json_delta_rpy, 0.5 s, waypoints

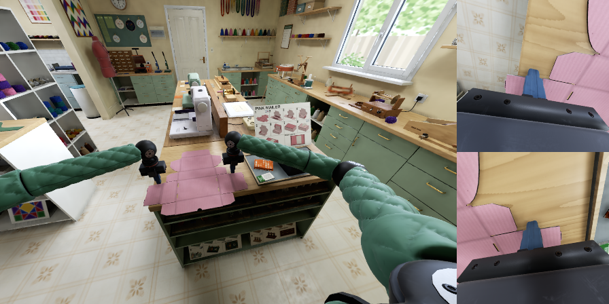R 760 -200 12, 0 0 -100, -4 -100 0, 0. L 775 201 12, 1 0 -100, -4 -100 0, 0. Base. Head -14 36. Camera 150 -21 619, 78 -20 -60, -24 -97 0

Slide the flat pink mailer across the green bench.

{"right": {"position": {"x": -35.3, "y": 1.7, "z": -0.2}, "rotation": {"roll": -0.4, "pitch": 0.2, "yaw": 0.5}}, "left": {"position": {"x": -35.6, "y": 0.6, "z": -1.3}, "rotation": {"roll": 0.4, "pitch": 0.5, "yaw": 0.0}}, "base": {"forward": -0.1, "left": 0.0, "turn_left": 0.0}, "head": {"pan": 0.0, "tilt": -0.2}}
